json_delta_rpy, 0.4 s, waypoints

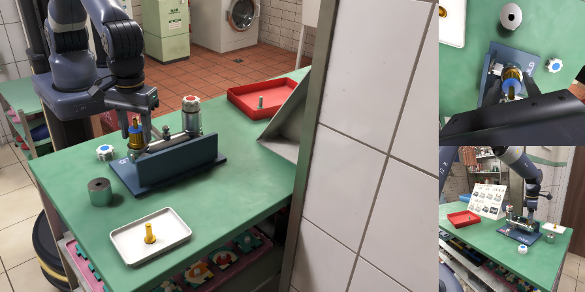R 588 -47 116, 0 1 -100, -86 -52 0, 46. Base. Camera 1280 -358 552, -66 53 -54, 63 78 1

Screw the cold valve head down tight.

{"arm": {"position": {"x": 0.0, "y": -0.1, "z": 0.5}, "rotation": {"roll": 0.0, "pitch": -0.1, "yaw": 0.7}, "grip": 0.06}}
